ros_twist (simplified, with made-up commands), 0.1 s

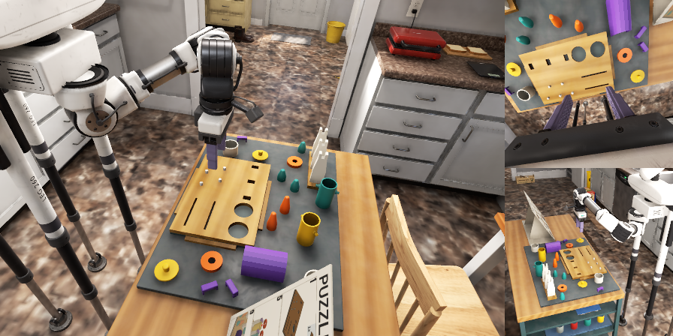R 602 -88 232, -1 0 -100, -1 -100 0, 62. Base. Camera 748 -619 672, -9 75 -66, 98 17 7

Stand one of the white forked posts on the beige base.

twist: {linear: {x: 0.167, y: 0.122, z: -0.015}, angular: {x: 0.01, y: 0.00, z: 0.03}}
gripper: {position: 0.032}
cmd_vel: {linear: {x: 0.000, y: 0.000}, angular: {z: 0.00}}
